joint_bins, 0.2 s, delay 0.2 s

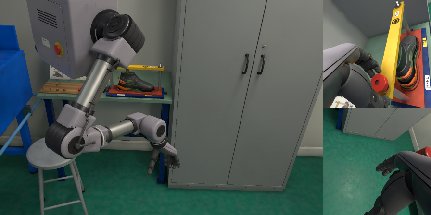R joints -50 6 130 0 -60 0, 142 -299 883, -28 -9 -96, 96 6 -29, 96, tips 15 -12 123, 26 105 124, 5 106 125, -16 106 122, -40 102 103. L joints 7 43 91 49 -62 -10, 509 505 993, -2 0 -100, -99 16 2, 46, tips 15 -16 124, 23 -78 125, 5 -77 125, -11 -40 65, -27 -38 58. Torso joints 599. Base. Camera -502 -903 1691, 63 59 -51, 70 -71 4

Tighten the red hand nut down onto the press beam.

128 127 128 128 128 128 255 128 128 128 128 128 128 128 128 128 128 128 128 128 128 128 142 100 119 60 95 200 124 128 128 128 128 128 128 128 128 128 128 128 128 128 128 128 128 128 128 128
